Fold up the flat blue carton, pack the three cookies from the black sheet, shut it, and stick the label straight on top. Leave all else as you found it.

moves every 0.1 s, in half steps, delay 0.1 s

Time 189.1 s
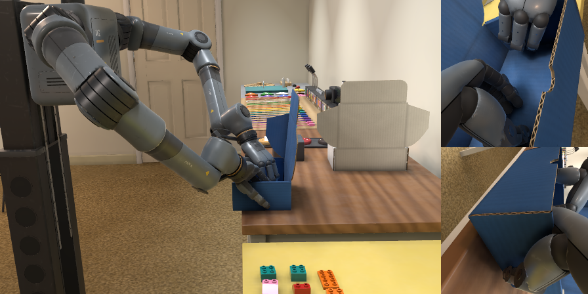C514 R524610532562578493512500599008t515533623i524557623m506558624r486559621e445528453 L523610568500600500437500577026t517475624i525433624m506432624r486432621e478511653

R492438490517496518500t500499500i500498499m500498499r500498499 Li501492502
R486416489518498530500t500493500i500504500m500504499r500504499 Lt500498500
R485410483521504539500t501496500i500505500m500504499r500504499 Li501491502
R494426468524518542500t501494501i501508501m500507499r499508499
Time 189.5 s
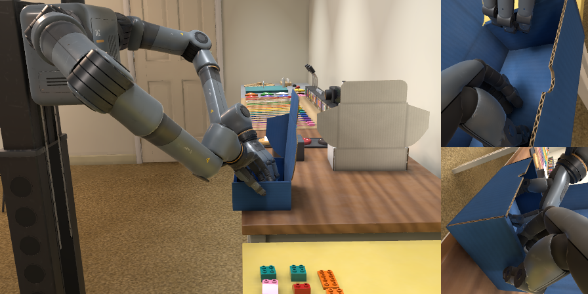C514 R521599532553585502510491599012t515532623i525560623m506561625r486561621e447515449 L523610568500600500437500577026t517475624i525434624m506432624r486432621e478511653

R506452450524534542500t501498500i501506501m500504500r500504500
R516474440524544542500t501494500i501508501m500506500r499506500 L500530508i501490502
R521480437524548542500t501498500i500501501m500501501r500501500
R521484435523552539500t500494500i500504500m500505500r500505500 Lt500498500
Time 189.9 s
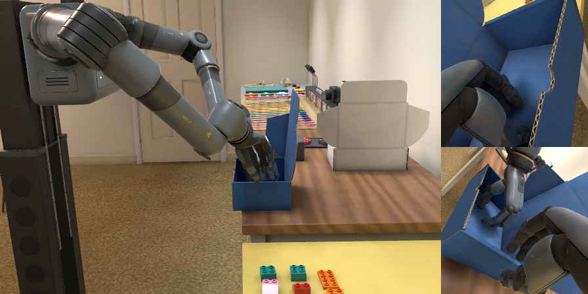C514 R520586521524596511541480589027t517526623i526570624m506568624r485568621e445497445 L523610568500600500437500577026t517475624i525433625m506432624r486432621e478511654

R523486435523552539500t500498500i500499500m500501500r500501500 Li501489501
R528490440527550538500t500495500i500504500m500505500r500505500 Lt500497500
R536492450530550533500t500499500i500501500m500501500r500501500
R544500462536548526500t500495500i500505500m500505500r500505500 Li501490502
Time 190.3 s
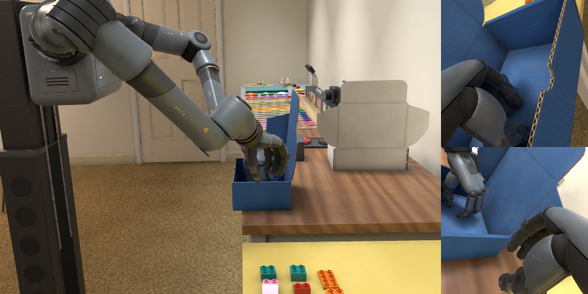C514 R523583509506597523573481566031t517523623i526571624m506571624r485571621e443492444 L523610568500600500437500577026t517474623i525432624m506432624r486432621e478511654

R555506472541548520500t500499500i500501500m500501500r500501500 L503530505t499499501i501491502
R561510482544548517500t500495500i500505500m500505500r500505500
R566512487546548515500t500499500i500501500m500501500r500501500
R567514489546548513500t500495500i500505500m500505500r500505500 Lt499500500
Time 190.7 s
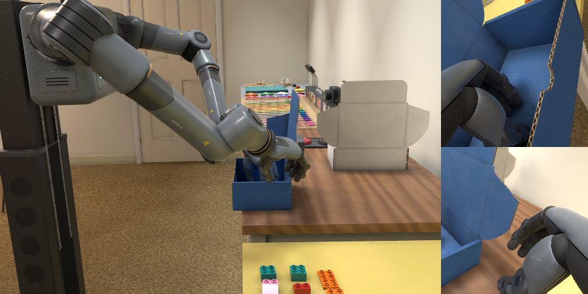C514 R534582504504585553595480524040t517519623i526576625m506575624r485576621e441503443 L522610568500600500437500577025t517473624i525432625m506432624r486432621e478511654

R569516489547550511500t500499500i500501500m500501500r500501500
R567516491547550511500t500495500i500505500m500505500r500505500 L503530505
R567516491547550511500t500499500i500500501m500500501r500500501 Lt499500500
R560514494543546511500t500495500i500504500m500504500r500504500 Lt499500500
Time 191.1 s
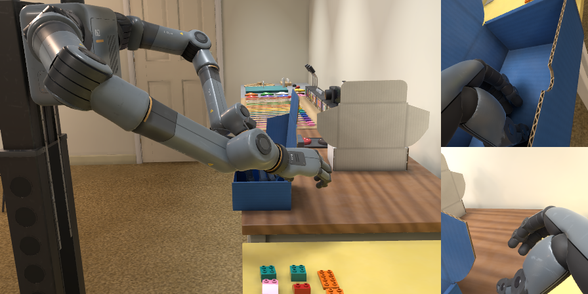C514 R546583503518566573598486488045t517516623i526578625m506578624r485578621e438519445 L523610568500600500437500577025t517474624i525432625m506432624r486432621e478511654

R549516500537540507500m500503500
R533516517530532502500 Lt499500500
R517518538525524497500
R503516545518516493500 Lt499500500i501490502
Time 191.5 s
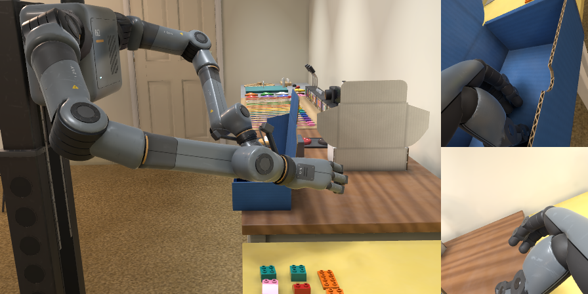C514 R556585506539543581590500457054t516512623i527582625m506582624r484582621e430550462 L523610568500600500437500577026t517474624i525432625m506432624r486432621e478511654

R494512542512512492500
R478508528507508495500
R460506518504504499500 Lt499500500
R448502516502498500500 Li501489502
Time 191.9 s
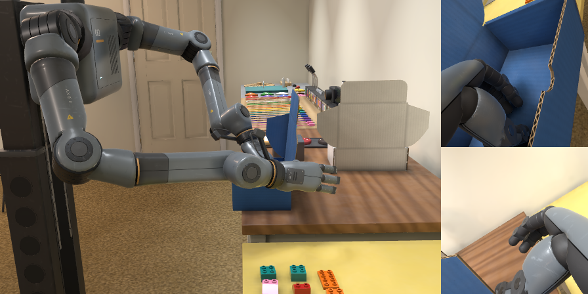C514 R553586513547535581587500450054t516511623i527582625m506582624r484582621e423559472 L523610568500600499437500577026t517475624i525433625m506432624r486432621e478511654

R447502522500494500500
R458498535500484500500
R474492546500470500500i500499500m500499500r500499500 Li501488502
R491488553500460500500t502496501r500500501
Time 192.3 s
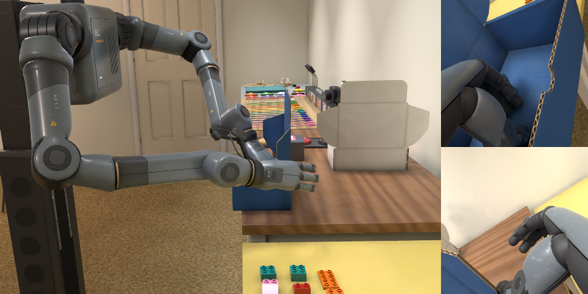C514 R541585520540534585591499458051t516514623i527582625m506582624r484582621e416557465 L523610568500600499437501577026t517475624i525433625m506432624r486432621e478511654

R504486554502458500500t502499501r500499500 Li501488502
R510488543502464502500t502501500i500499500r500497500 Li501487502
R512490531500474502500t501506500i500497500m500499500r501494500 Lt499499500
R511494527498482502500t501511499i500494500m500497500e555448493
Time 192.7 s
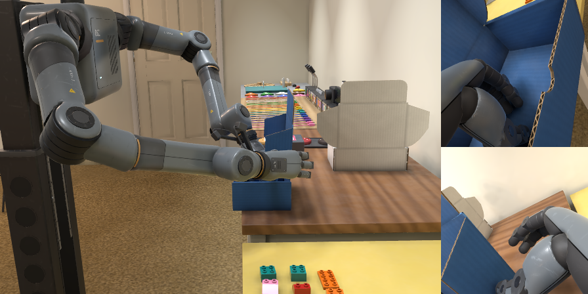C514 R539582529518533593598499481051t516514624i527581625m506582624r484581621e432539453 L523610568500600499437501577026t517475624i525433625m506432624r486432621e478511654

R509498526498486502500t502516497i499491499m500495499 Lt499499500
R508500522500488502500t502514498i499492499m500495499r500497500 Li501487502
R509502518500490502500t502514497i499491499m500493499r500496500 Li501486502
R511502518500492502500 Lt499499500
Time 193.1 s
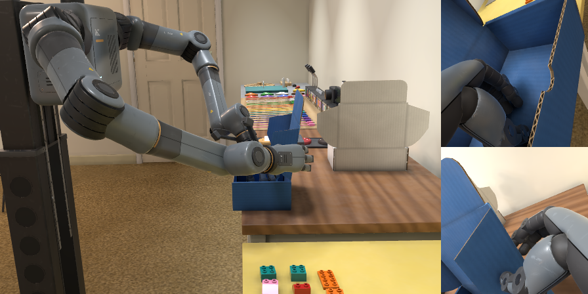C514 R540580534507534594600500493032t517527622i526574624m506577624r485576621e442530452 L523610568500600499437501577026t517475623i525433625m506432624r486432621e478511654

R511504518500492500500t501509498i499493499m500495500r500495500
R509504516500494500500i500494499m500496500r500495500
R509504516500494500500i500494499m500496500r500495500 Lt499498500
R511504515t502506499i499493499m500496500r500496500 Li501485501
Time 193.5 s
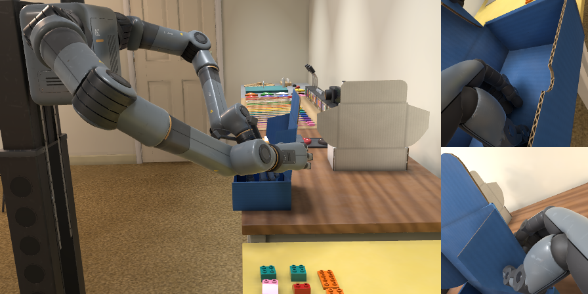C514 R541580536502534594600500498019t517534621i526569624m506571623r485570621e446527454 L523610568500600499437501577026t517475623i525433625m506432624r486432621e478511654

R511504515500496500500t502507499i499493499
R509504514500496502500t502508498i500494499m500497500r500498500
R509506514t502508498i500494499m500497499r500497500 Li501487502
R510506512500498500500t501507498i500494499m500497499r500497500
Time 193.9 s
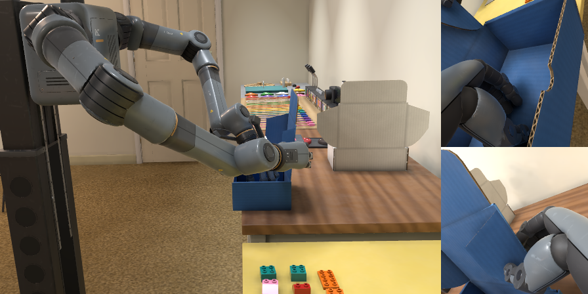C514 R542580538499534594600500501011t517538620i525564623m506567623r486566621e450525455 L523610568500600500437500577027t517474623i526430624m506432624r486432621e478511654

Rm500497500r500497500
R504504503i500495499 Lt499499501i501488502
R501504496t501505499m500498500r500498500
R498506479498502502500t500502500i500498500m500500499r500499500 Li501489502
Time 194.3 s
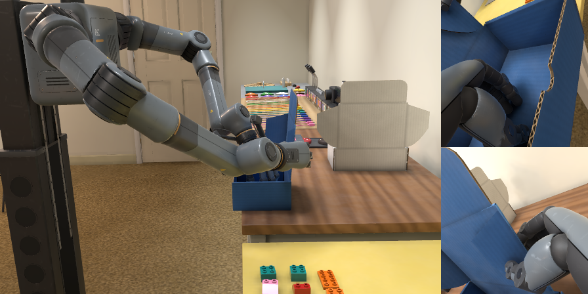C514 R542580539498534594600500502005t517541620i525562623m506563623r486563621e450525456 L523610568500600500437500577027t517474624i526431625m506432624r486432621e478511654

R492506458496504501500t500501500i500499500
R493506433490502500500t500500499i500499499m500502500r500502500 Lt499500500
R498506420484498499500t500502499i500497499m500499500r500501500 Lt499501500i501491502
R493506423476492497500t500500499i500498499m500500501
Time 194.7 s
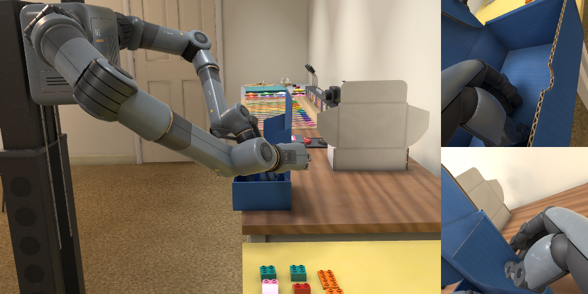C514 R540580531500538592600500501006t517541620i525563624m506564622r486562621e447522452 L523610568500600500437500577026t517473624i526430625m506432624r486432621e478511654

R479506433467486491500t500495502i500501501m500501501r500503500 Li501491501
R451504451460482484500t500485503i501509501m500509501r499509500 Lt499500499i501490501
R419502476458480477500t500487503i501507501m500505501r499506500
R402500489455480473500t500487502i501507501m500506501r500505500
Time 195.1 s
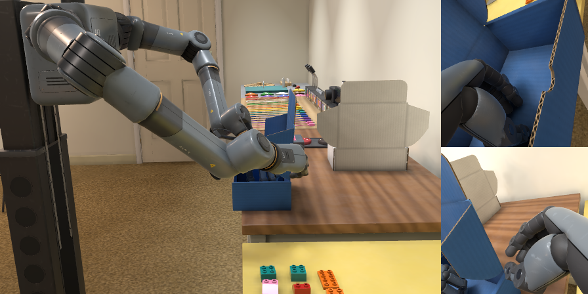C514 R533580517496558581599494510012t517536621i525564624m506566623r486566621e443510445 L523610568500600499437501577027t517475624i525431625m506432624r486432621e478511654

R402498493455480473500t500493501m500501501 Lt499499500
R422492493455482473500t500492501i501505501m500505501r500505500 Lt499498500
R453486489454488474500t500496500i500503500m500502500r500502500
R485478485456494477500t500495500i500504500m500504500r500504500
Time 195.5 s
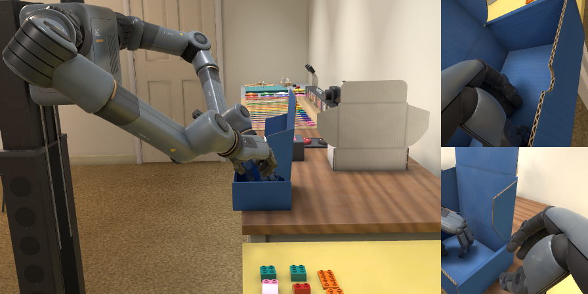C514 R512580514501583556594480528031t517524623i526571625m506571625r485572621e424505438 L523610568500600499437501577027t517475623i525431625m506432624r486432621e478512654

R506472481456498477500t500498500i500502500m500502500r500501500 Lt499498500i501491502
R518470479456500477500t500495500i500504500m500505500r500504500
R520470480458502477500t500494500i501505500m500505500r500505500
R519478485469502484500
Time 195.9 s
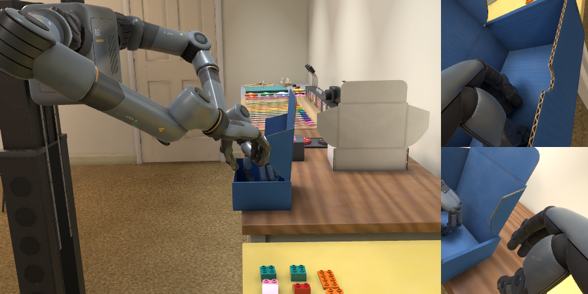C514 R511574509516595525589475538039t517519623i526575625m506575625r485575621e419501436 L523610568500600499437501577027t517475623i525431625m506432624r486432621e478512654

R511494494
R509502498496500499500m500501500 Li501491501
R507504497 Lt499497500i501492501
R504504499t500501500i500499500m500499500r500499500
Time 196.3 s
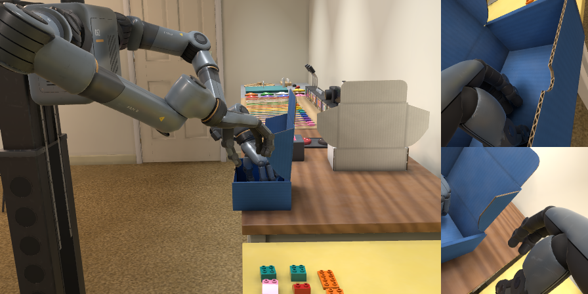C514 R513571506524596510587474541048t517514623i526579625m506579625r485579621e419499436 L523610568500600499437501577027t517475623i526431625m506432624r486432621e477512654

R500510512502504502500
R491516533501512504500
R481522555499520506500t500502500i500499500r500497500
R471528574498526508500t500506500i500497500m500498500r500495500
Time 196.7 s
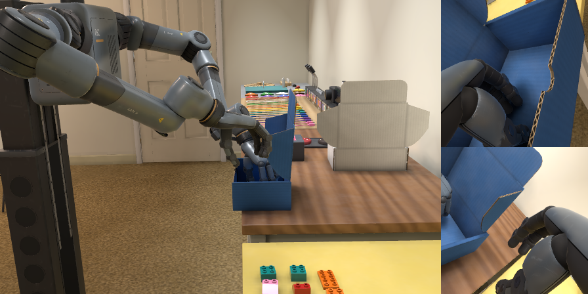C514 R511572510523597510589475538047t517515623i526578625m506579625r485579621e419502436 L523610568500600499436501577027t517475624i526431625m506432624r486432621e478511654

R469534585498530510500t500502500m500497500r500497500 Li501493501
R470534590498532510500i500499500m500499500r500496500e556606546
R478536591498532510500t500504500i500497500m500498500r500496500e565610564
R493540588498532512500t500502500i500497500m500497500e567606581 Lt499499500m500499500r500499500
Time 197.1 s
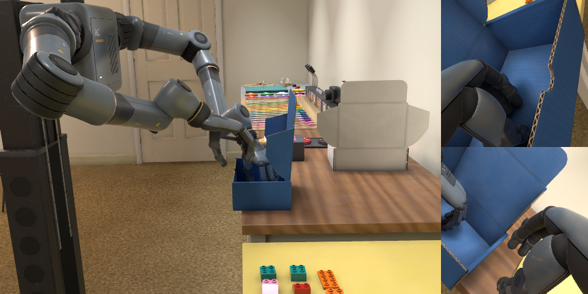C514 R503579530519598504597481515042t517518623i526576625m506576625r485574621e432527446 L523610568500600500436500577027t517475624i526431625m506432624r486432621e478511654

R504540582498528512500t500504500i499495500m500495500r500496500e562590588 L503514507t499500500i501492501m500498500r500498500
R512538574498524510500t500504500i499495500m500495500r500496500e554570586 L503492507502502500500i501493502m500499500r500499500
R512538551498516508500i499495500m500495500 L505464503t499505500i501489501m500496500r500496500
R506540530499508504500t500504500i500495500m500495500r500497500 L504438499t500502500i500498500m500499500r500499500
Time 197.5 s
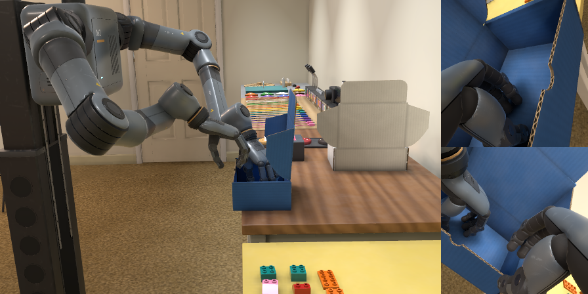C514 R503586545512599500599488497033t517522623i526571625m506572625r485569621e441541460 L523610569500600500437499578029t516474624i526426625m506430624r485430621e478510654

R502544511502504500500t500503500i500496500m500495500r500497500 L494424499500502500500t501507500i500500499m500495500r500495500
R500550502t500504500i500497500m500496500 L488422500t501502500i500505499m500499500r500498500
R500544500500500500500t500504500i500496500m500496500r500497500 L482424509t501507500i500499499m500494500r499494500e491428515
R502526500t500504500m500496500r500497500 L473432523t500502500i500501500m500498500r500498500
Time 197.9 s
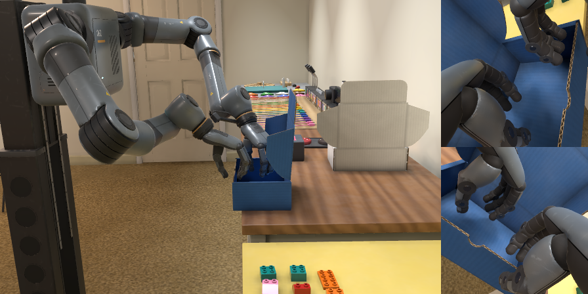C514 R504597548510599499599490493022t517526623i525566625m506566625r486565621e442547466 L522593569500600500438500578037t517479624i526425625m506427625r485426621e477493658

R502510500t500504500i500495500m500495500r500496500 L466446548500496500500t500506500i500496500m500495500r500495500
Rt500504500r500496500 L458466577500492500500t500502500i500499500r500498500
Rt500504500i500495500m500495500r500495500 L454480597500490500500t500506500i500495500m500495500r500495500
Rt500504500 L453488605500490502500t500502500i500497500r500497500
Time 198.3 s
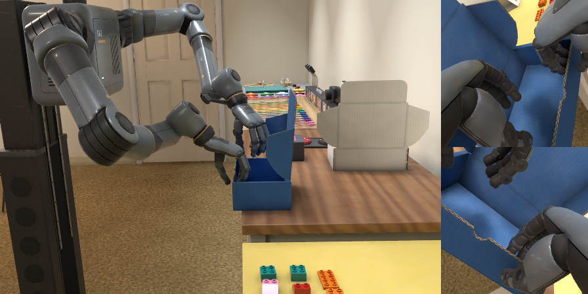C514 R504599548510599499599490493013t517531623i525561625m506560625r486561621e442547466 L514583581501600500435500576046t517484624i526422625m506421625r485422621e465486671

Rt500504500i499494500m500494500r501494499 L459492592502492502500t500505500i500495500m500496500r500495500
Rt500504500i499494500m500494500r501494499 L470496569502494502500t500506500i501494500m500494500r499494500
R500502498t500504500i499494499m500494499r501494500 L482498539t500506500m500495500
Rt500504500 L493500515500498500500
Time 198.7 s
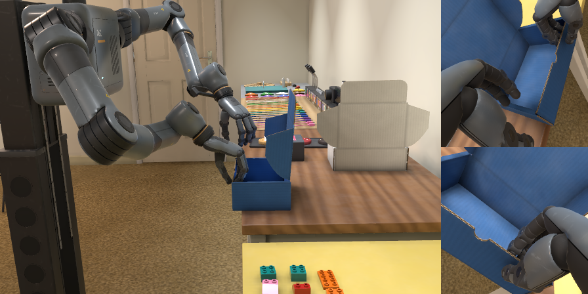C514 R504599549510599499599490493002t517536624i524554625m506554625r487554621e442547467 L506581599500600500431500572058t517490624i527416625m506416625r484415621e451483681

Rt500502499m500499499r500496500
Rt500508497i500495498m500498499r500498499
Rt501514495i499492497m500496498r500497499
Rt502516494i499491497
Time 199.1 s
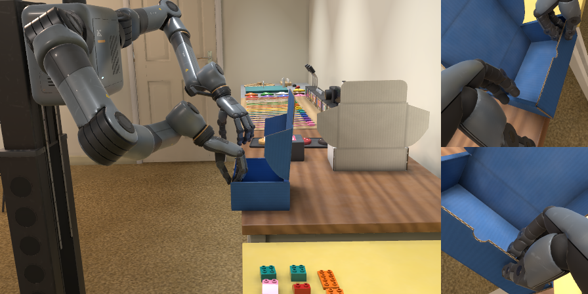C514 R504599549510599499599490493000t517536623i524553625m506553624r487552621e442547466 L506581600500600500430500572062t517492624i527414625m506414625r484414621e450483681

Rr500497499
R498500500m500496498 L496498501
R496498501r500496498 L493498503
Rt502514495 L495498503
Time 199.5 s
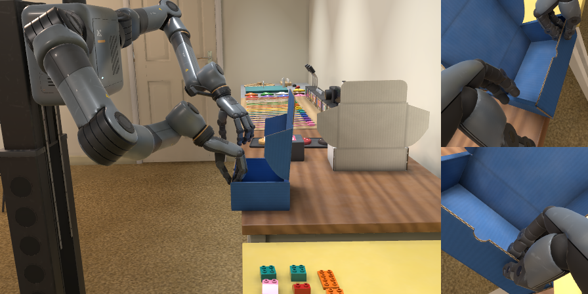C514 R504599548510599499599490493000t517537623i524552625m506552624r487552621e441547466 L506581600500600500430500572062t517492624i527414625m506414625r484414621e449483681

hold
hold
R500500498 L502500502
R498500487 L510500520500494500500t500501500i500499500m500499500r500499500e493490503
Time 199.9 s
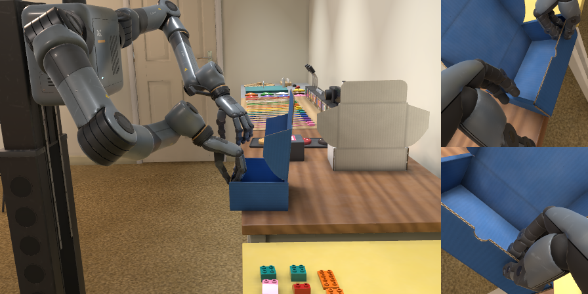C514 R503599549510599499599490493000t517537623i524552625m506552624r487551621e441547466 L505581600500600500430500572062t517492624i527414625m506414625r484414621e449482681

R496500477 L520502545500484500500t500503500i500498500m500497500r500497500
R496500471e491484476 L532502574500474500500i500497500
R496500471 L542504598500468500500t500503500
R496500471 L547504609500464500500t500503500i500497500m500497500r500497500
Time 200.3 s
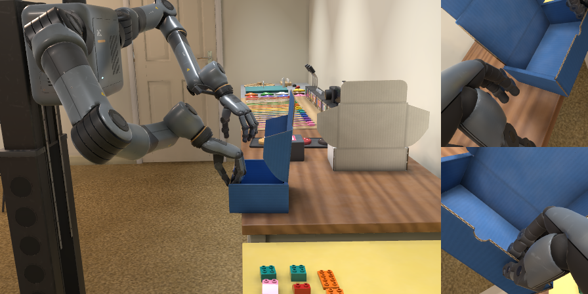C514 R503599543510599499599490493000t517537623i524552625m506552624r487551621e439544462 L512581615500600500419500559067t516495624i527411625m506411625r484411621e443481684

R496500471 L549504612500464500500t500503500i500497500
R496500469 L551504614502462500500t500504500i500496500m500496500r500496500
R496500471 L551502614502462500500
R496500471 L551502614502462498500t500504500i500497500m500496500r500496500
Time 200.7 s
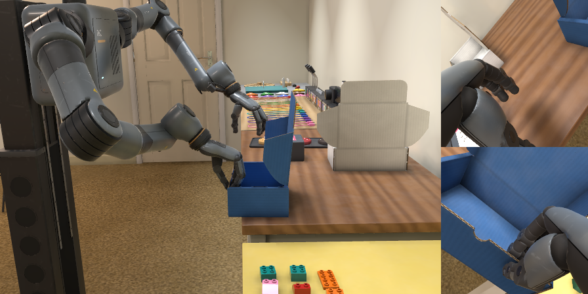C514 R502599537510599499599490493000t517537623i524552625m506552624r487551621e436542458 L522582637499600500407499537074t516499624i528408625m506408625r483408621e439481685

R496500471 L551502612500462498500i500497500
R498500481 L553502615500462498500t501504500i500496500m500496500r500496500e515500495
L551502612502462498500
L551502614502462500500t500504500i500497500m500496500r500496500
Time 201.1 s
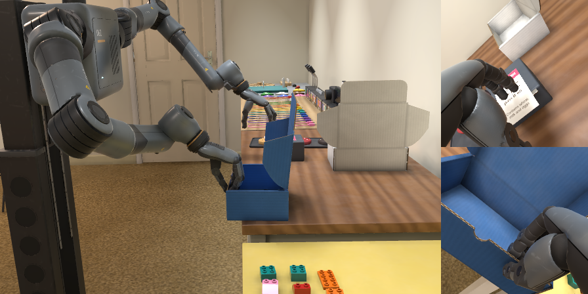C514 R501599533510599499599490493000t517537623i524552625m506552624r487551621e433539454 L535582664500600500400500506084t517503624i528403625m506403625r483403621e441481685

L550504616500462500500t500503500i500497500m500497500
L553500615502462498500t500504500i500496500m500496500r500496500
Rm500497499 L549502612502462498500m500497500
L549502610502464498500t500503500i500497500m500496500r500496500e544524482
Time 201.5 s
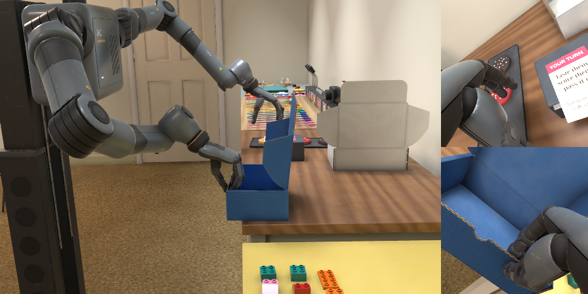C514 R501599533510599499599490493000t517537623i524552625m506552624r487551621e433539454 L544583686500600500402500481092t517507623i529399625m506399625r483399622e446482683

L548502606502466500500e547530479
L538502585502472500500t500502500m500497500
L527502556502480500500i500498499
L513500529m500499500
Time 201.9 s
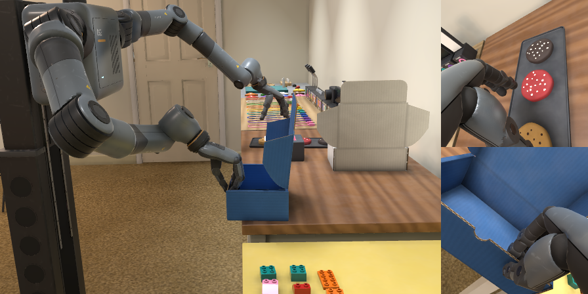C514 R501599533510599499599490493000t517537623i524552625m506552625r487551621e433539454 L554584707500600500409500458096t517510623i529399625m506396625r482396622e457488678

L504498509
hold
hold
hold
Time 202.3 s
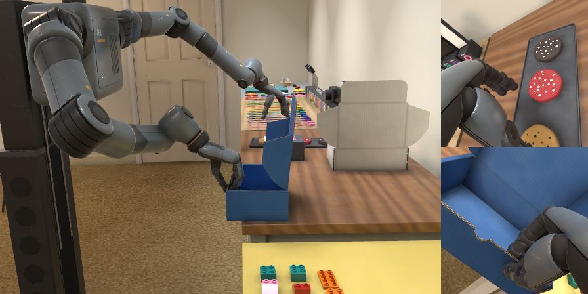C514 R501599533510599499599490493000t517537623i524552625m506552625r487551621e433539454 L555583709500600501410500457096t517511623i528400625m506395625r482396622e458489677

hold
hold
L500500498
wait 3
L500500498 B503500501
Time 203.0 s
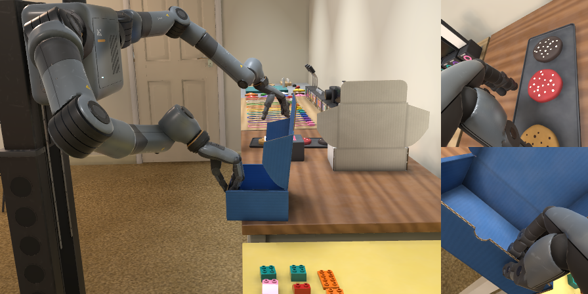C514 R501599533510599499599490493000t517537623i524552625m506552625r487551621e433539454 L555584709500600501410500457096t517511623i528400625m506395625r482396622e458489677

B513500501
B527500500
B540500499
B550500499
